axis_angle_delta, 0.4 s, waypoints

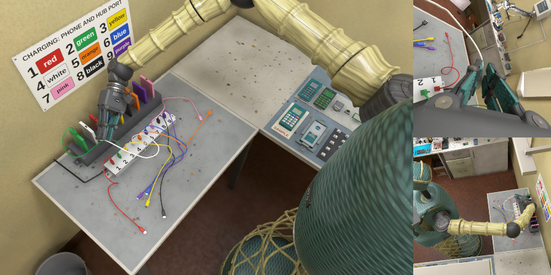R 813 -87 230, -15 91 -38, 63 39 67, 11. Camera 382 350 1117, 11 -52 -84, -94 -32 7

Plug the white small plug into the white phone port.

position: 3.8 -1.8 0.2; rotation: 0.28 0.62 -0.74 30.0; gripper: 0.6
